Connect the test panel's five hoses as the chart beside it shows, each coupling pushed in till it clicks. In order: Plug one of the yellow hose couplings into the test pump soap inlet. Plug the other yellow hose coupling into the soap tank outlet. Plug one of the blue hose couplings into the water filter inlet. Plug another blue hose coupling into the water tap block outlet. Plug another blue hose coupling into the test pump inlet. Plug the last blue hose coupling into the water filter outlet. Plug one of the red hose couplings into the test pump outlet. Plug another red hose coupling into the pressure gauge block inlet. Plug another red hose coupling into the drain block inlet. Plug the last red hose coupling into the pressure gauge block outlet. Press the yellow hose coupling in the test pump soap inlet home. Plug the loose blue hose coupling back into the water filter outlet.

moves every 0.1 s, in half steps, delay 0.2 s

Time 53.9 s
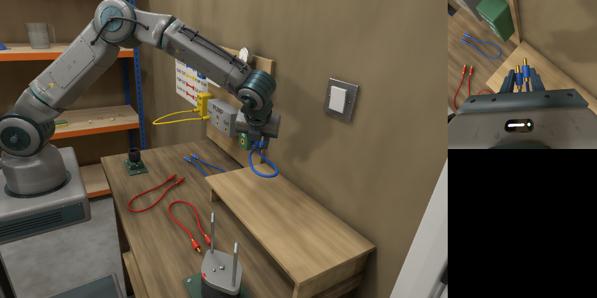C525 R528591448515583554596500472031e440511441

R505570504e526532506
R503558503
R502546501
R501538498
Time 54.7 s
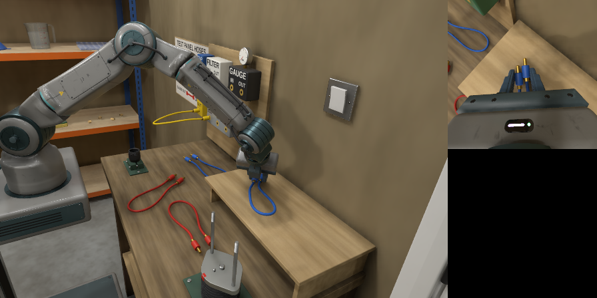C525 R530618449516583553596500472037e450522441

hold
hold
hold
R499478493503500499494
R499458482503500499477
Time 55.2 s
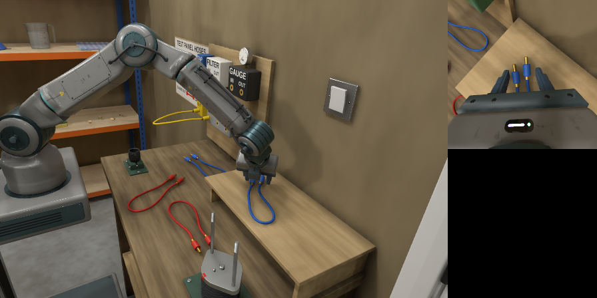C525 R530618449516583553596500472055e450523441

R504462465510500498500
R512480455518500494500
R514496461517500496500
R508504475510500498500
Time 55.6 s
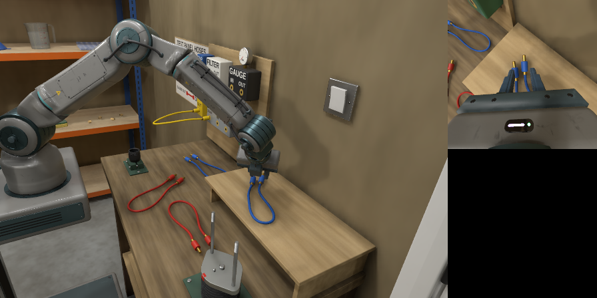C525 R531612444517580558596500472032e449521437

R503516493505498498500
R501524498
R501530498e511516505
R500528500
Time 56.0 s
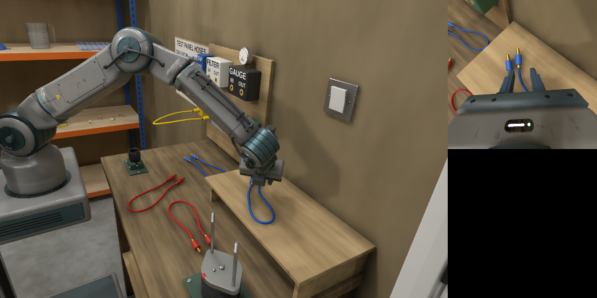C525 R532614439518575563596500473032e451524430

R497516503
R493506501
R488500504
R482500506
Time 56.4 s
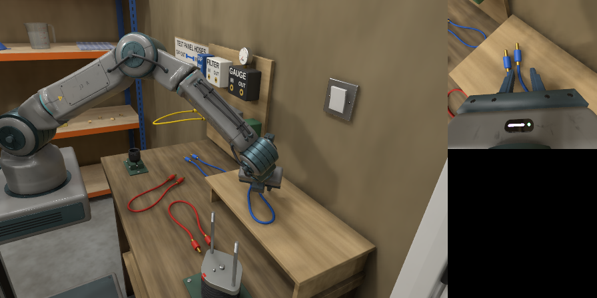C525 R532619439518575563596500473032e453527431

R480498507
R482498506
R490500502
R498500499
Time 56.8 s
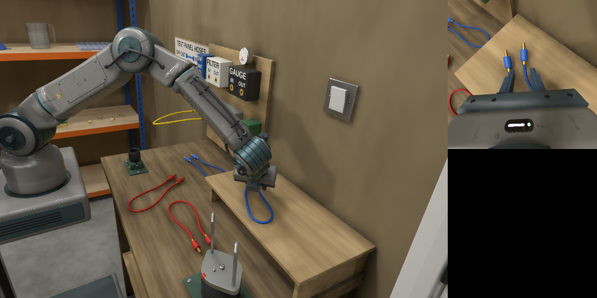C525 R528618440518575563596500473032e451524431

R510500496
R518500494
R512500496
hold
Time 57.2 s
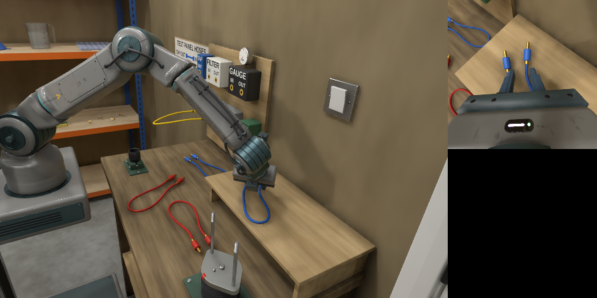C525 R529618440518575563596500473032e451524431

R500498500
hold
hold
R500500500
R507494514502508496500
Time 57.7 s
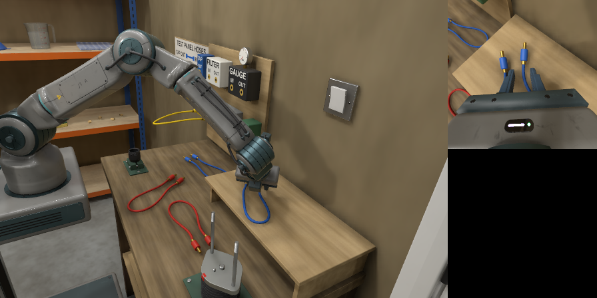C525 R530618440518575563596500473032e452525431

R519484538502524490500
R520490545501526487500
R516510535501516492500
R512522518
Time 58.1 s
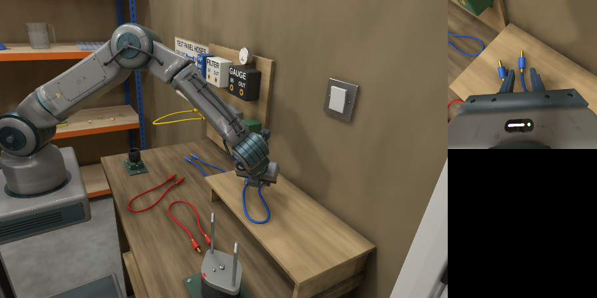C525 R533616445529574561592495462032e450522433

hold
hold
hold
hold
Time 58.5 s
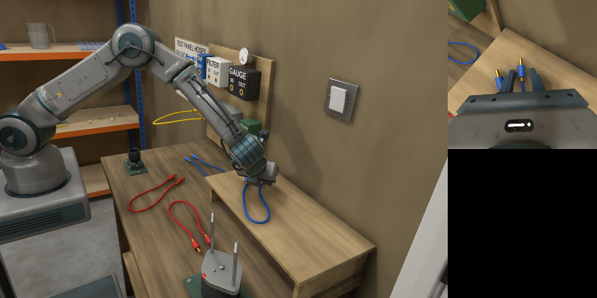C525 R535619448533573560591494458032e450522435

R501500503
R502498505500500500467
hold
hold
hold
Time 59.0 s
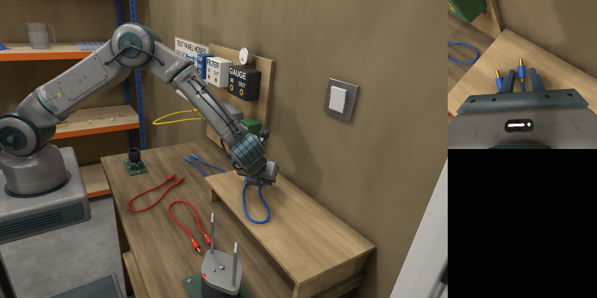C525 R535619449533573560591494458024e450522435

R500496500
R497474501
R494448504500502500500
R476438516497504501500
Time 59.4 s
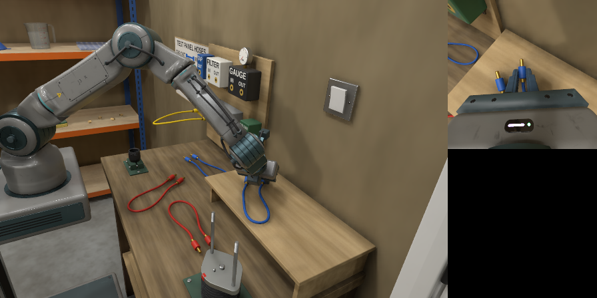C525 R535619449533573560591494458015e450522435

R458440532496508505500
R442448545495510507500e437438541
R433454552496512509500
R429458555496512509500
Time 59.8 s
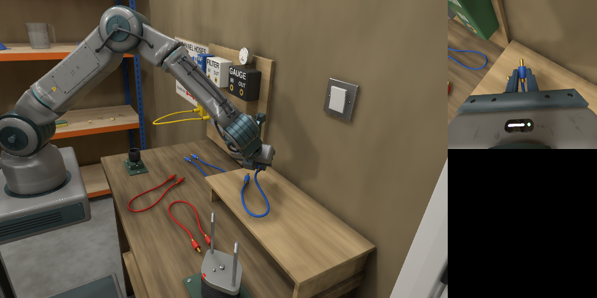C525 R530607452534574558589494455015e441512438

R429458555494512508500
R429458555495512507500
R429460555495512507500
R430460553494514508500
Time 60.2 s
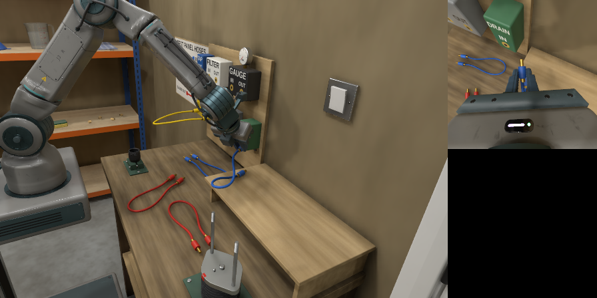C525 R515597464535578552585498447015e425499446

R430458553496514509500
R429458555497512507500
R430458553496512505500
R430458553495514507500
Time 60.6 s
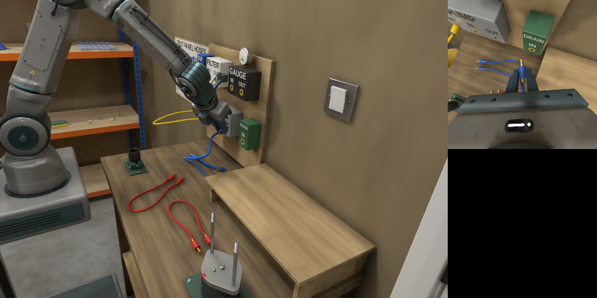C525 R500588476536581546579500438015e407489448

R429458555495514507500
R432458554495514507500
R433458556496516505500
R436460560498516506500
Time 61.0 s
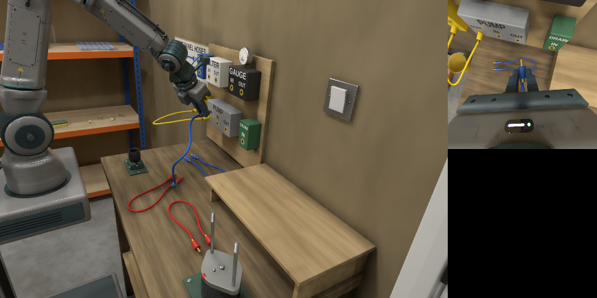C525 R485579488537584540572501431015e390484445

R442462567498516506500
R453464576495516507500
R465468583495516507500
R479476591496518505500
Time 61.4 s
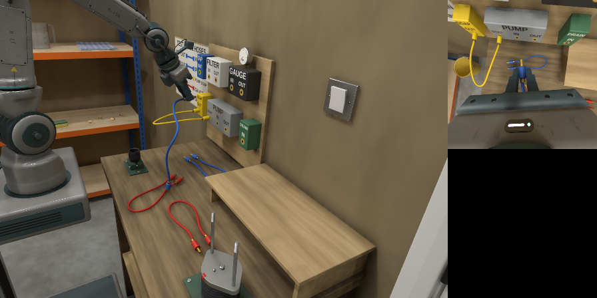C525 R471570502538586533564502423015e381482441

R491478594497516503500
R500482593497514503500
R507484587497514503500
R520490565499510502500e518518566
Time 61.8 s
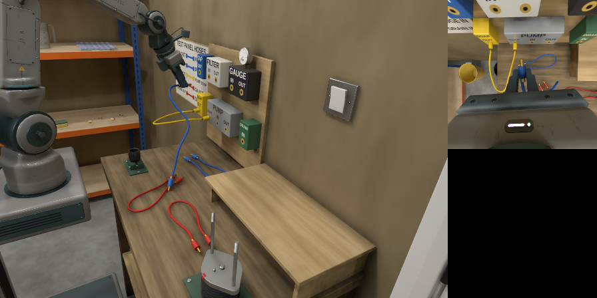C525 R466564521539589525554501416015e383483449

R533496544
R538498529
R535498519500500500500
R520498510
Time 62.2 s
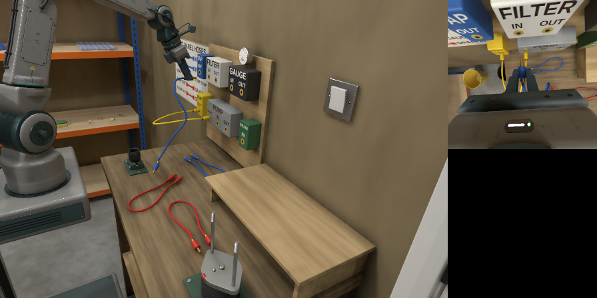C525 R470562536539590521548500412015e387487463

R506500502
hold
hold
hold
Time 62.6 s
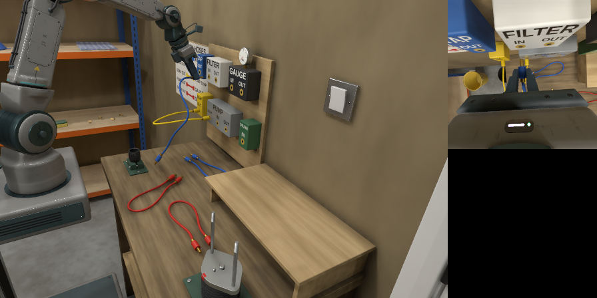C525 R475562539539590521548500412015e390489467

hold
hold
hold
R516500509
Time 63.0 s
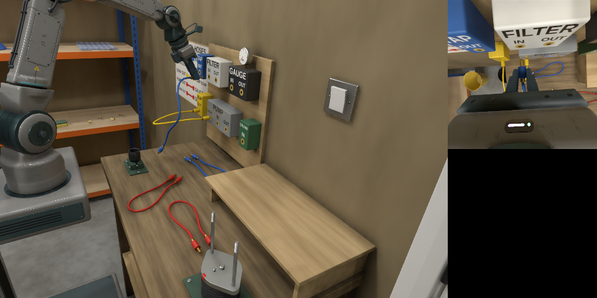C525 R475562539539590521548500412015e390489467

R530500517501500498500
R532502518
R524500515
R521498511
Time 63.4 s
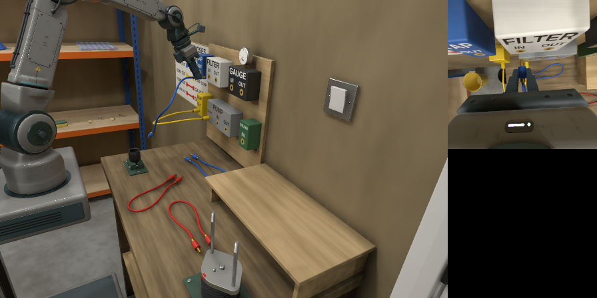C525 R478562541539589521548500412015e392490469

R521500511
R516500509
R508500506
hold
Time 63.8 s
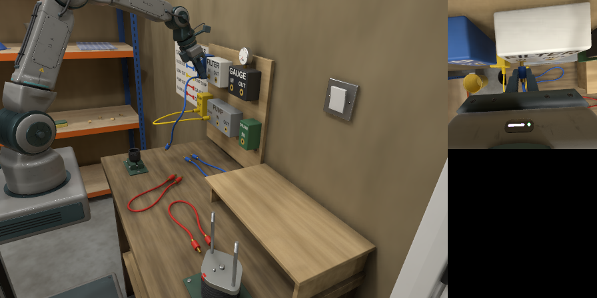C525 R483562543539589521548500412015e395493473

hold
hold
hold
hold
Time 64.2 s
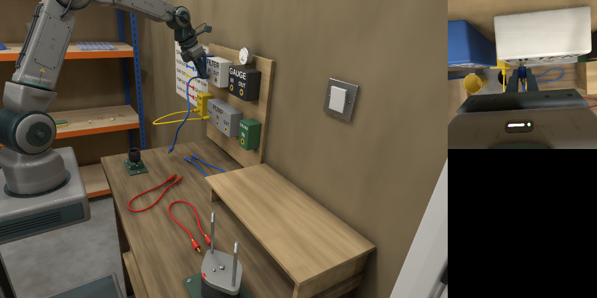C525 R483562543539590521548500412015e396493473

hold
R514500508
R521500511
R526500515
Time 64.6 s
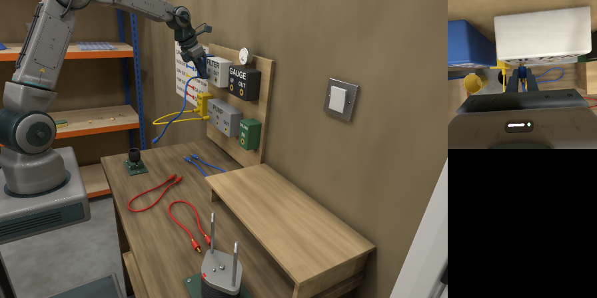C525 R483562543539590521548500412015e396493473

R526500515
hold
hold
R507500505
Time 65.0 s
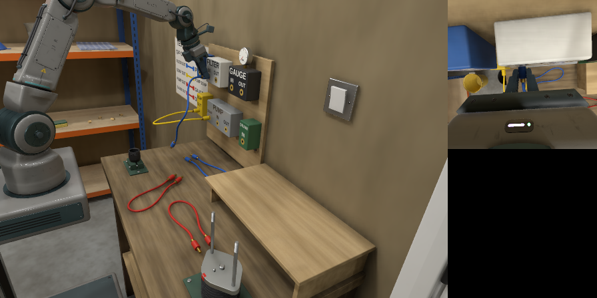C525 R484562544538590520547500412015e398495475

R496500498
R494500498
R494498498
hold
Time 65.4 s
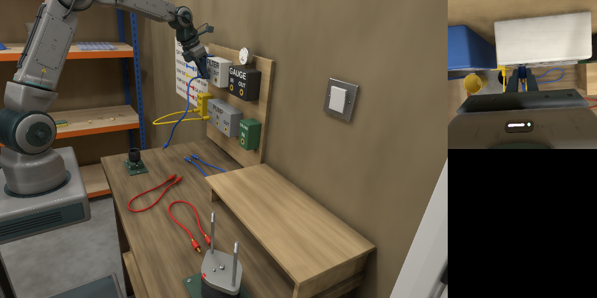C525 R484562544539590521548500412015e397494474

hold
R497498497
hold
hold
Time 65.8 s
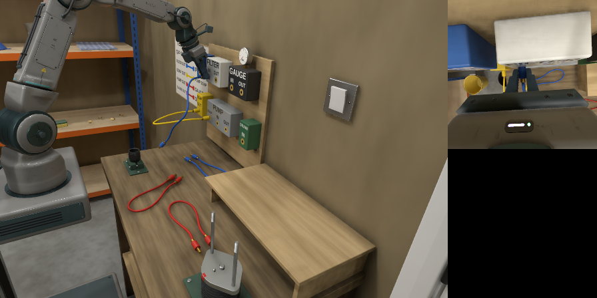C525 R484562544540589522548500412015e396493473

hold
hold
hold
hold
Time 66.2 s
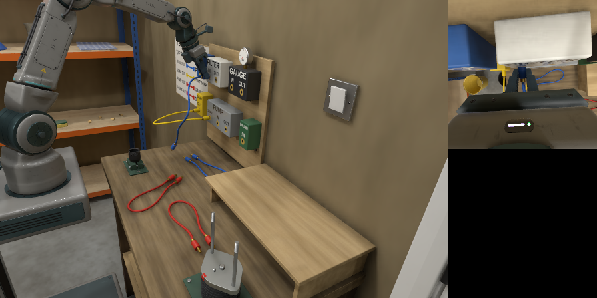C525 R484562544540589522548500412015e396493473

hold
hold
hold
hold
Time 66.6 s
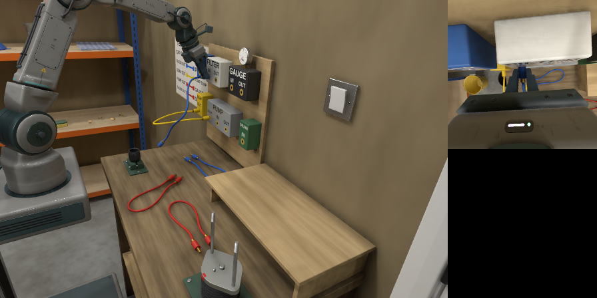C525 R484562544540589522548500412015e396493473

hold
hold
hold
hold
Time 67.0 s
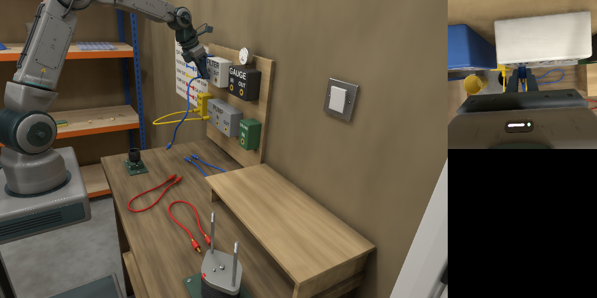C525 R484562544540589522548500412015e396493473

hold
hold
hold
hold
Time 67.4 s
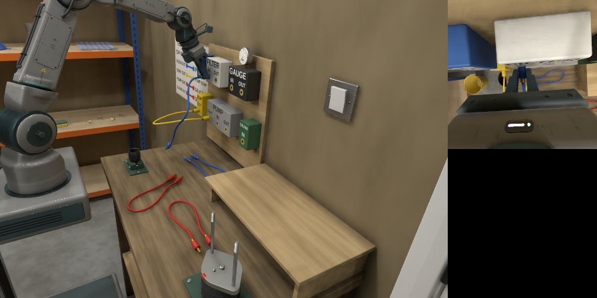C525 R484562544540589522548500412015e396493473

hold
R494498498500500500518
hold
hold
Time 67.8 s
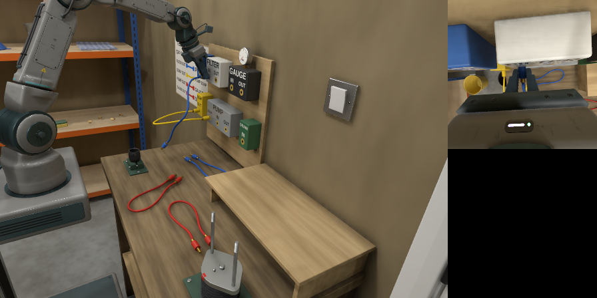C525 R484562544540589522548500412015e396493473

hold
R499496497
R487472490
R478450475503502503500
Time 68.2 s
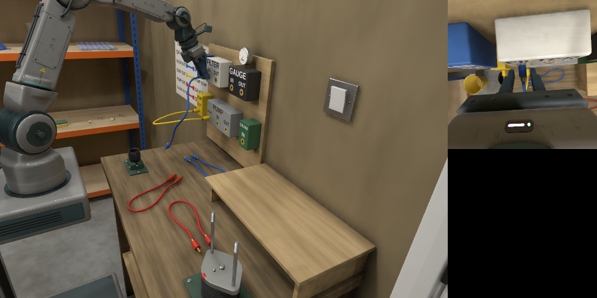C525 R484562544540589522548500412033e396493473

R483458443509508515500
R495482409517514527500
R508504388520516535500
R512514384521518537500
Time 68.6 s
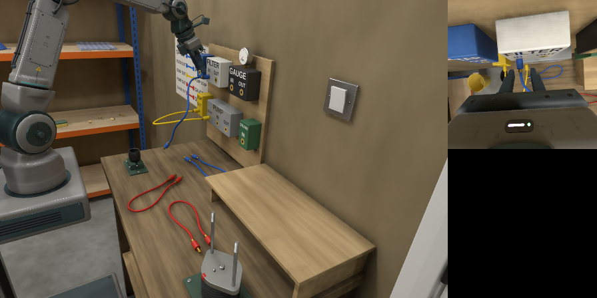C525 R480554538537590524545505411033e393489466

R511520385520520541500
R509524385517520542500
R506542392518522545500
R498564406518522549500
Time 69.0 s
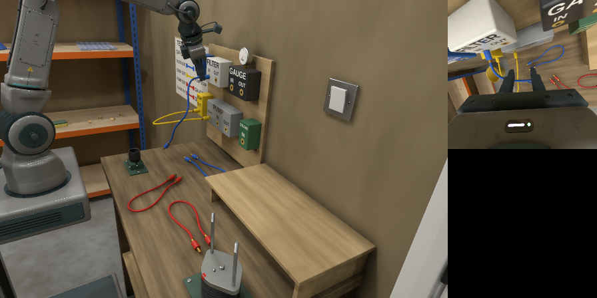C525 R482556513516592535528530409033e395486454

R488586430516522550500
R481602453514522549500
R472612473510518548500
R471616486509516547500e579546524
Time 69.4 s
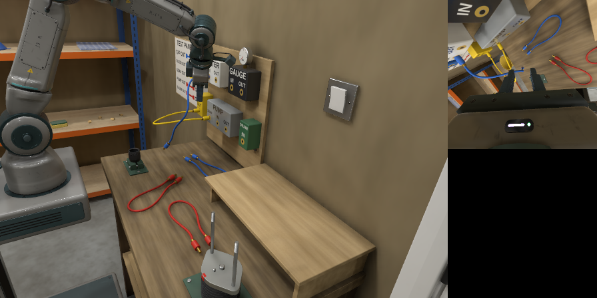C525 R481569493491588547498547412033e404489451

R471616492507516546500e582554526
R468616498507516546500e586562523
R466610514506516548500
R465604533504514552500
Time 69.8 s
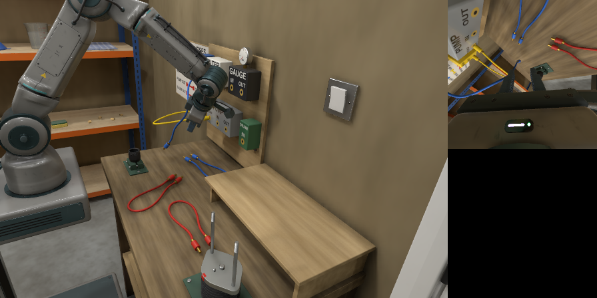C525 R475594489468576557469548418033e422498455

R462590560502512551500
R462576580501512550500
R463560593500510548500
R467550595499506543500
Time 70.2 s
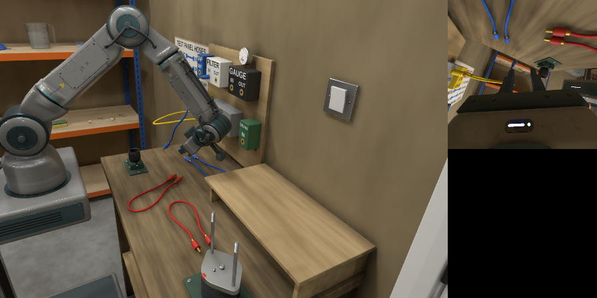C525 R467617496449558564444534425033e440516461

R472536577501504535500
R479526556501504524500
R490512528499502513500
hold
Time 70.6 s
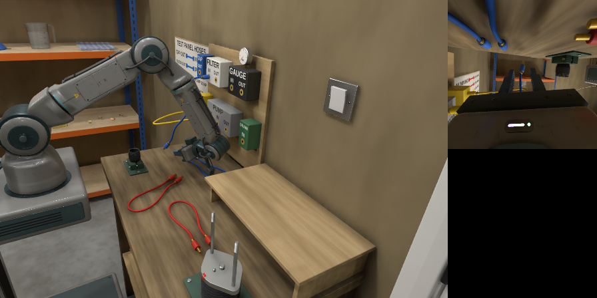C525 R460628515436539567432514428033e448532470

hold
hold
hold
R484496513505488513500e507526514
R468490525509476530500e514552523
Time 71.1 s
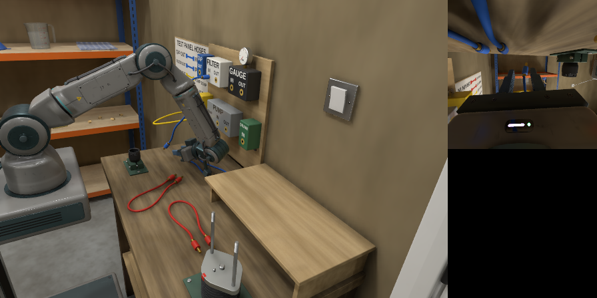C525 R459630519435535567431510428033e449536471

R460490533511472537500e515564526
R459490531511474535500
R459494526509484521500
R465500522503494508500
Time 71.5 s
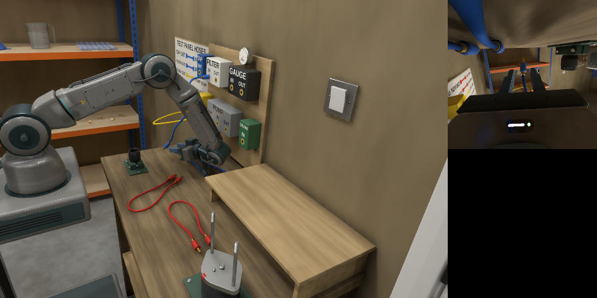C525 R453628524421519559441503420033e452544475

R479500513501500503500
R494500504
hold
hold
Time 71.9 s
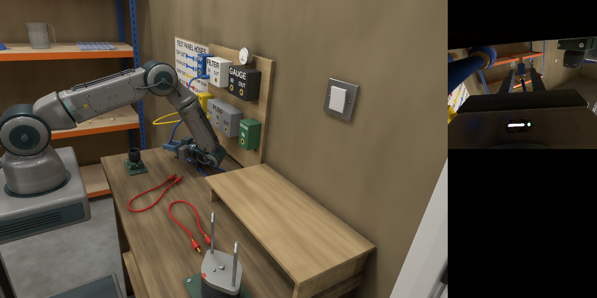C525 R446628529416509553447500415033e451549478

R498502499
R497504501500500500467
R497504501
hold
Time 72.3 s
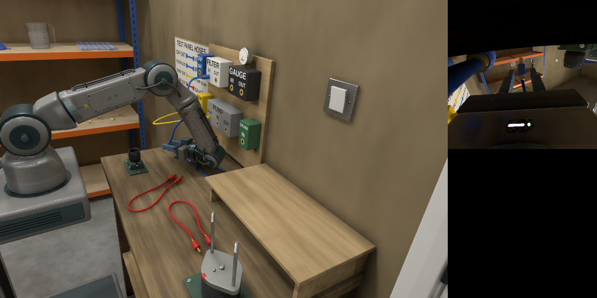C525 R446628528416508553446500416033e452549478

hold
R499496497
R498476484
R495458465
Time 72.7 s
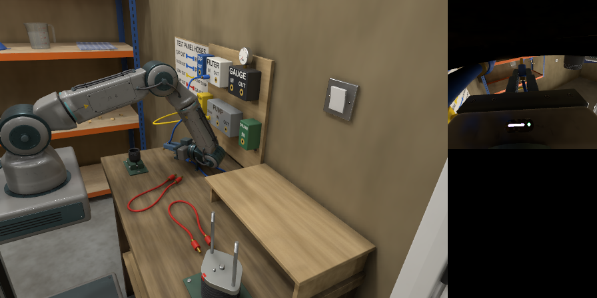C525 R446628529416508553446500416015e452549478

R490458442501500498500
R488466426500500494500
R502456427503502477500
R520440441506502455500
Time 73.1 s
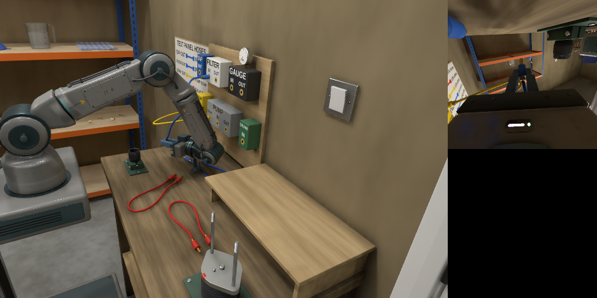C525 R444621519416509554446501416015e450541475

R537428463507502436500
R550422484508500425500e409380473
R558418492505498420500
R560416492504496419500
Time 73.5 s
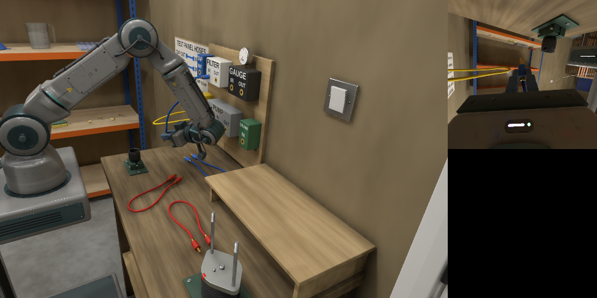C525 R450607508426537557449524418015e442520466

R560416491501494420500
R560416492500492422500
R558414496498490421500
R555410504494488422500
